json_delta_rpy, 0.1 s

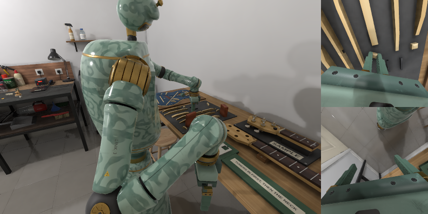R 242 -361 86, -1 1 -100, 18 98 1, 110. L 417 290 17, 0 0 -100, 13 99 0, 13. Base. Camera 101 -662 511, 7 90 -42, 99 -10 -4

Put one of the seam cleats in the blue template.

{"left": {"position": {"x": -0.2, "y": 0.4, "z": 4.9}, "grip": 0.00}}
